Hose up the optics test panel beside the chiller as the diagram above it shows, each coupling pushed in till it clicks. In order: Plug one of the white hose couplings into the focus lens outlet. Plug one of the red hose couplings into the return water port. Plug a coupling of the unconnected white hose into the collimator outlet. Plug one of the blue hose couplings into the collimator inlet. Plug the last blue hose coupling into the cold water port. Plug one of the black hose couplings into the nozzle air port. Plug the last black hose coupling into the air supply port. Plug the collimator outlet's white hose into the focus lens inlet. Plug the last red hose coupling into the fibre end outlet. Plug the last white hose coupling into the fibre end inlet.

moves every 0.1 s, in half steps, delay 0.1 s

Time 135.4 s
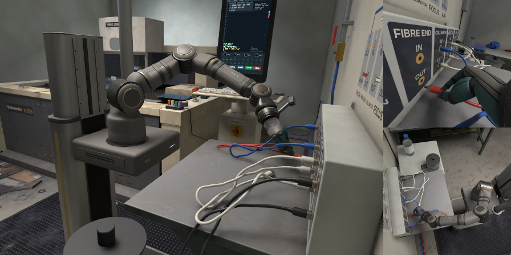C516 R577565419552580470457495410000t514530605i513546606m506537554e499506496

R504486491
R503490493
hold
hold
hold
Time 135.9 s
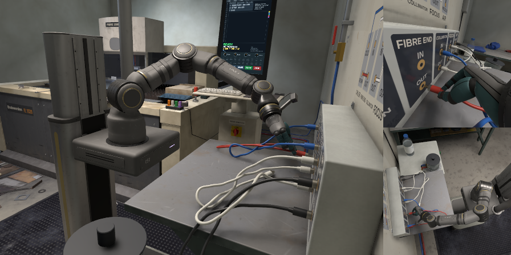C516 R578563417552580470457495410000t514530605i513546606m506537554e499505495

hold
R503504497
R508504497
R510504496
R511502494
R507504494
R504506495
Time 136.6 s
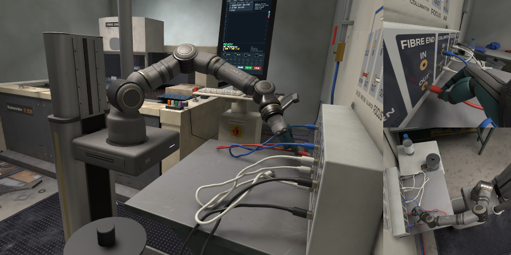C516 R579563417552580470457495410000t514530605i513546606m506537554e500506494

R503510499m500500501
R503510499t500509497i502490497
R501510498t500510497i502488496m500500499
Rt500512496i502487495
R502506496t500513496i502486495
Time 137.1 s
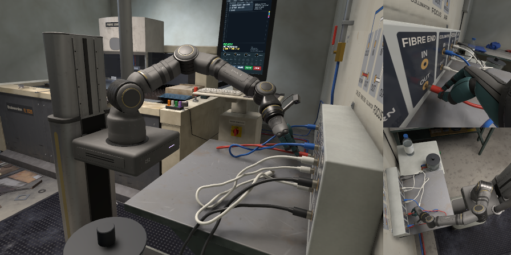C516 R579564417552580470456495410000t513530605i514546606m506537555e500507493

Rt501514495i503485494
hold
hold
R508504497t500519493i500481491
R512504497t500520492i500480491
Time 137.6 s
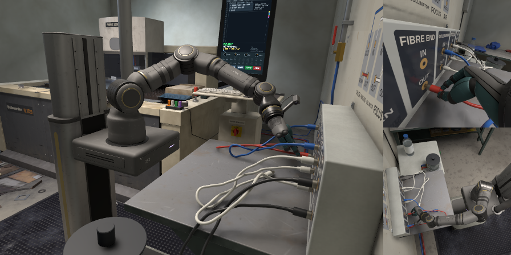C516 R579564417552580470456495410000t515530605i518545606m506537553e500507493

R520504493i500480490
R527504492
R530504491
R530502491
R530504491
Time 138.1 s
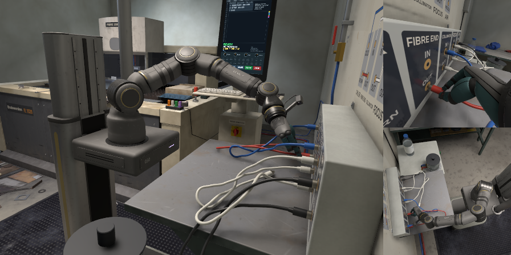C516 R581564416552580470456495410000t512531604i514546606m506537553e502508492

R525504493
R525504493
hold
hold
Rt504517494i504481492
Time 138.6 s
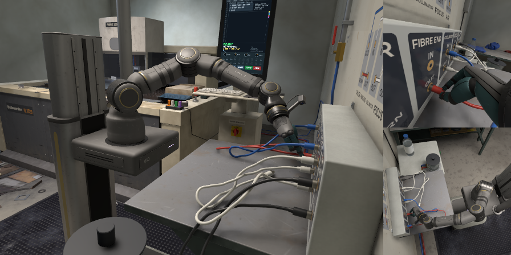C516 R582564416551581470455494411000t510531604i513547606m506537553e503509490

Rt503511496i502486495
Rt503507498i502490497m500500502
R515506496
R501506498m500499503
R493506501
R491506501
R491506501t502507498i502491497m500500502
Rt501503499i500497498m500500503
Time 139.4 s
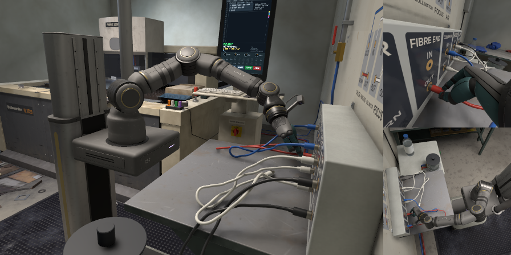C516 R582564416552580470456495410000t512530605i514547606m506536556e502508492

Rt500498500i499504499m500500505
Rt499497500i499506499m500500505
Rt499497500i499506500m500500502
Ri499504500m500500501
hold
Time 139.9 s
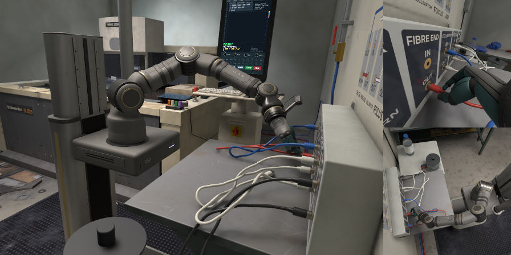C516 R581564416552580470457495410004t513527605i513551605m506536562e501508493

hold
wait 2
R487480505
R472458510501498498500
R450428509497490492500
R433418504495480487500
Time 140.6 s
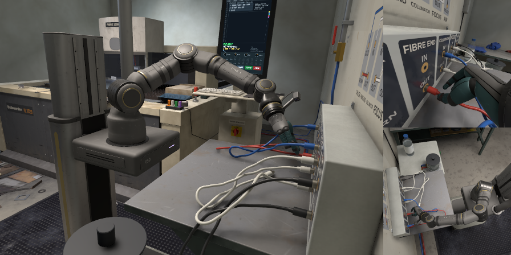C516 R579560417553580471457495410006t513526605i513553605m506536562e499505493

R421424490490464476500
R420444479491452470500
R425468468492440468500
R432488460495434472500
R441508455497430481500
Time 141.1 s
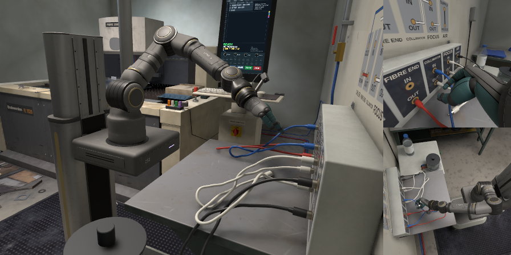C516 R564546415572567485484495401006t513526605i513553605m506536562e482491498

R448524454499428493500e460424365
R456534455497428507500e468438351
R466540457494430519500e485464367
R473546460487434529500e511490403
R479554463483440534500e536512435
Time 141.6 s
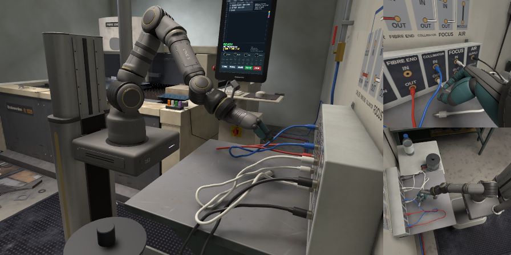C516 R555551407571568520533493406006t513526605i513553605m506536562e476478476

R481560468481448535500e552526459
R485564474482458532500
R490564483485470524500
R496562490488480517500
R499546493
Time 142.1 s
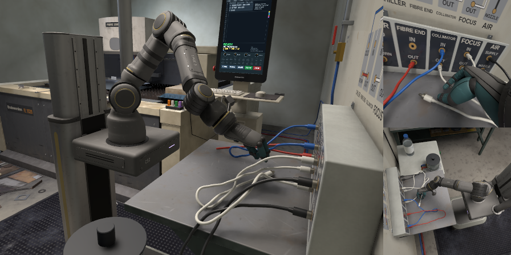C516 R551563402546584529562493422006t513526605i513553605m506536562e486483466

hold
hold
hold
hold
R510512507500498500500
R519522512
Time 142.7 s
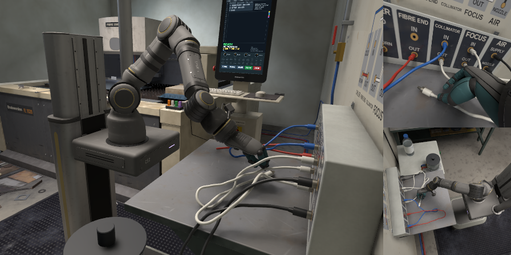C516 R551568401543586529565493424006t513526605i513553605m506536562e490486465

R524534515
R523540512
R518540510
R512536507m499500500
R508530506
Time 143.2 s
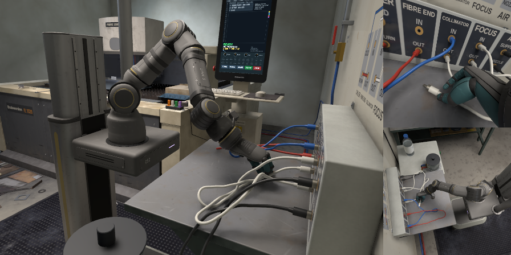C516 R555574404543586529566493425006t513526605i513553605m506536562e494489466

R506522502
Rm500501500
hold
R502512501t498504500i500496500
hold
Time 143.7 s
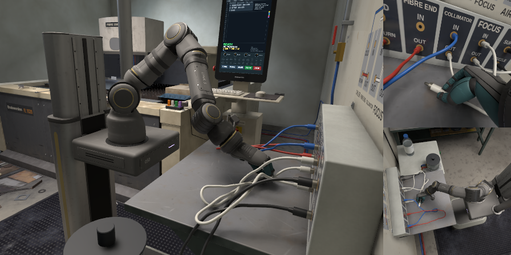C516 R555576404543585529566493425005t515528604i513553605m505537562e496491465

R502512501500498500500t498504500i501495500m500499500
Rt497504500i500495500e502502505
Rt497500500i500499500
Rt498506498i501494498m500500499
Rt498511496i502488496m500500497
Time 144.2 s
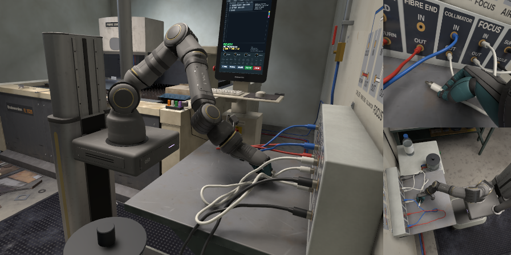C516 R555576404543585530566493425000t516531605i513549606m505536562e496492466

Rt499514495i503486495
Rm500500497
Ri502487495m500500497
hold
Rm500500497
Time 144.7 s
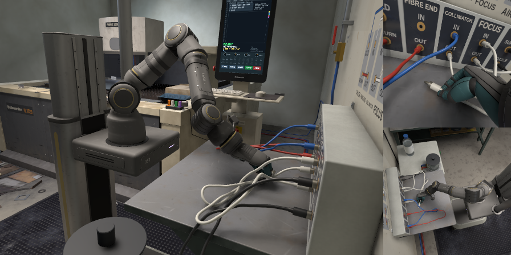C516 R555576404543585530566493425000t516532604i515547606m505537559e497492466

hold
hold
R494496499m501500498
R487482501
R473468502
R464458504t498510497i501491497m500500498
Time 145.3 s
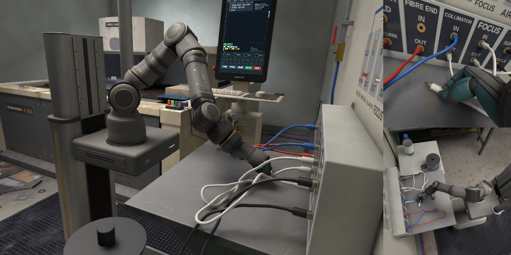C516 R554574405543585530566493426000t516532604i514547605m506538555e496491466

R459458504t498506498i501494498m500500498
R462464503e449460507
R473478502m500500501e465474507
R487490501
hold
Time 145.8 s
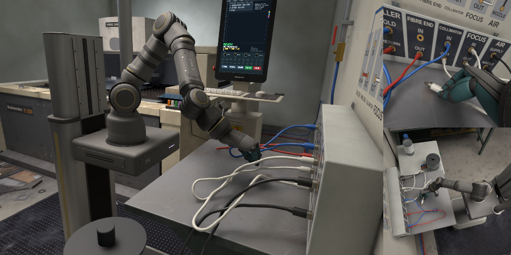C516 R547567406543585529566493425000t515531605i514548606m506538554e487483467

hold
hold
R491482505
R485462511498502499500
R483446519493510495500
R486444522487516490500
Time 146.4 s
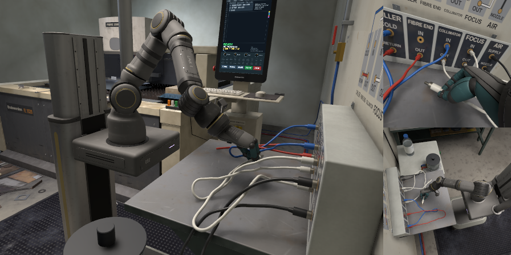C516 R546564406543585529566492425000t515531605i514548606m506538555e483481467

R492446525482522486500
R493466525483522488500
R495486526486524492500e427482504
R502498525487522495500e485498546
R508492521484522491500t499507498e520512587
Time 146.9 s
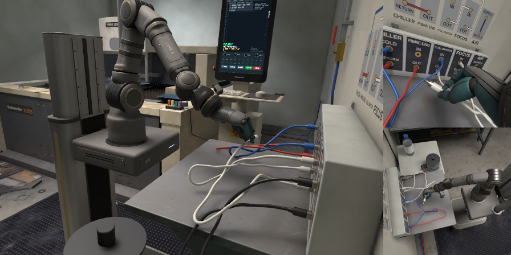C516 R544553411552584514554479419000t515531604i514548606m506538555e461473467

R512486518481526490500e543530625
R518482523476536490500
R527480529473550491500
R538482534476560494500i501492498
R546486535484566496500t499508497i501491497m500500499
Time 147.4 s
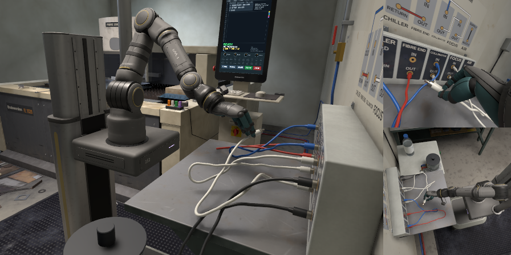C516 R546550415558581490534465413000t514532605i514548606m506538555e469481493

R554494532499566497500t500510497i502489496
R556500526513566499500t500511496i502488495m500500498
R559504519527562498500t500513496i502487495
R560508512536560498500t501514495i502486494
R565510506542554494500
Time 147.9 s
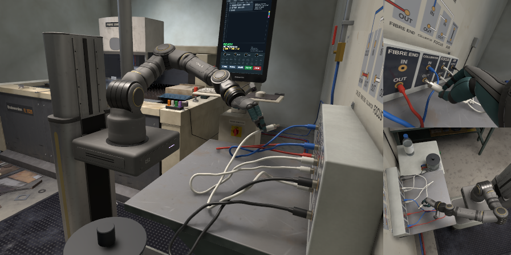C516 R556547420548580465492465407000t513532604i514548606m506538553e480506515

R568514499543548492500
R573518492537540490500
R574520486530530491500
R566520483518520493500
R554518482
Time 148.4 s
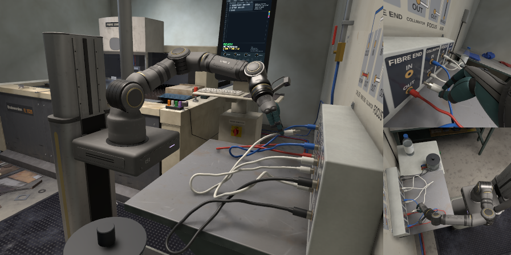C516 R570550421542587473460491409000t513532604i514548606m506538553e495509503

R532512485t500509497i501490497
Rt500506498i501493498
Rm500500501
hold
Rm500500502
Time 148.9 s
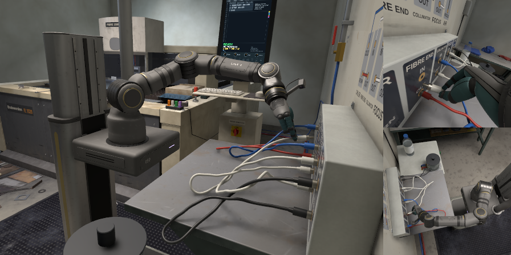C516 R577552418542587474455495411000t512532604i514549606m506538553e501512497

hold
R500500496
R500496489
R501494483
R500492480
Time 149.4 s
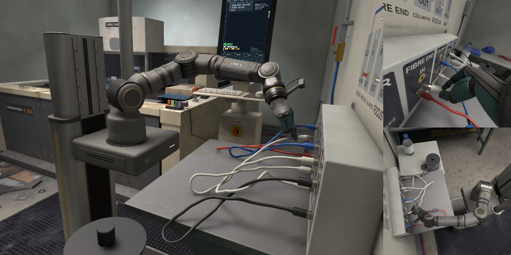C516 R577552418542587474456495410000t512532604i514549606m506538555e501511497

R499494482
hold
hold
hold
R501502498
R504500495
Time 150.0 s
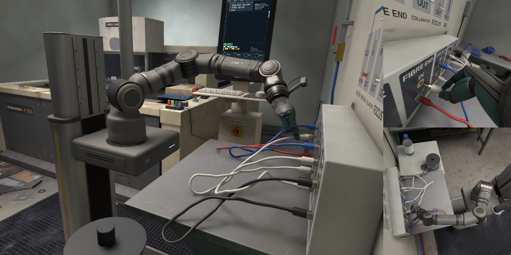C516 R577551415542587474456495410000t512532604i514549606m506538555e502511495

R508500492
R508500491
R509502493
R507500499
R506498502
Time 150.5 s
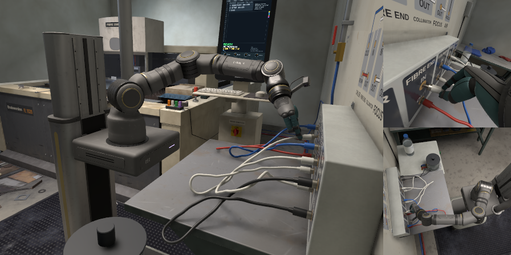C516 R579550414542587474456495411000t512532604i514549606m506538555e503511494

R504496506t502507498i501491497
R504494510t502509497i501489496m500500499
R507494514t502510497i501488496
R509494515t503511496i502487495m500500498
Rt503512496i503486495
